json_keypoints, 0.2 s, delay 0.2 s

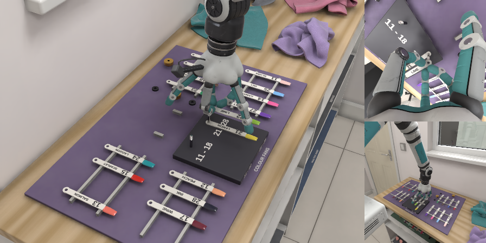R 538 -43 66, 1 11 -99, -8 -99 -11, 11, tips 0 -13 133, 98 -32 140, 7 11 132, -9 12 131, -98 -32 141. Base. Camera 301 686 713, 30 -68 -67, -92 -40 1
{"arm": {"points": [537.2, -56.8, 185.7, 539.7, -27.7, 68.3, 537.2, -58.7, 64.7], "thumb": [0.0, -12.8, 133.1], "index": [97.7, -32.0, 140.5], "middle": [7.4, 10.9, 132.4], "ring": [-8.8, 12.1, 131.1], "little": [-97.6, -31.7, 140.9]}, "base": [0.0, 0.0, 0.000]}

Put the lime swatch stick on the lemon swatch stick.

{"arm": {"points": [535.7, -64.0, 181.1, 539.3, -28.2, 65.8, 537.0, -55.1, 60.7], "thumb": [0.0, -9.9, 130.9], "index": [97.8, -32.1, 140.4], "middle": [8.2, 9.1, 132.0], "ring": [-8.7, 9.6, 129.7], "little": [-97.5, -31.7, 141.0]}}
